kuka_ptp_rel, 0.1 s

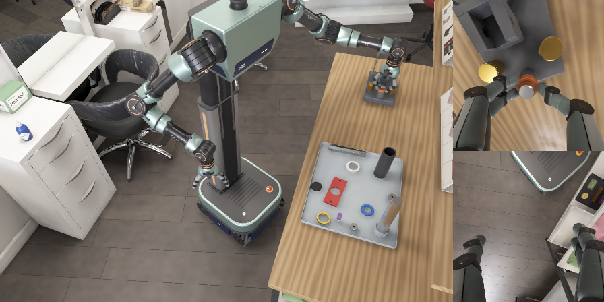R joints -49 31 119 22 -68 -34, 159 -338 816, 0 0 -100, 64 77 0, 126, tips 0 -75 146, 12 74 147, -12 74 147. L joints 20 45 62 -139 90 -21, 459 587 930, -3 0 -100, 100 -4 -3, 25, tips 0 21 145, 12 -21 146, -12 -21 146. Torso joints 850. Base. Camera 898 -889 2129, -48 43 -77, 72 69 -6

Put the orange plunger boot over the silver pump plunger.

L: GRIP(10.4)
L: SET_thumb({thumb_x 0.0, thumb_y 2.0, thumb_z 0.3})
L: SET_middle({middle_x 0.0, middle_y -1.3, middle_z 0.2})
